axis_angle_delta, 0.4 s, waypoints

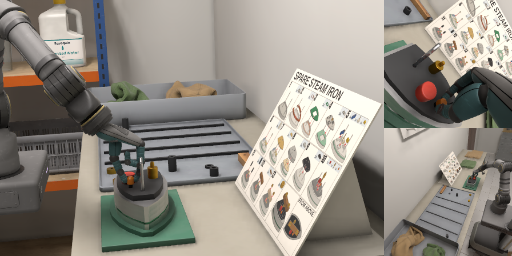R 385 -348 99, 2 -10 -100, 100 0 2, 3, tips 13 29 104, 13 50 105, 5 38 53. Base. Camera 355 -1471 467, 13 96 -24, 99 -15 -4

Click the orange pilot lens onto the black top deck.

position: 0.0 0.0 -0.8; gripper: 0.0; thumb: 0.2 1.2 -0.4; index: 0.1 -1.0 -0.4; middle: 0.0 0.0 0.0
base: 0.0 0.0 0.0
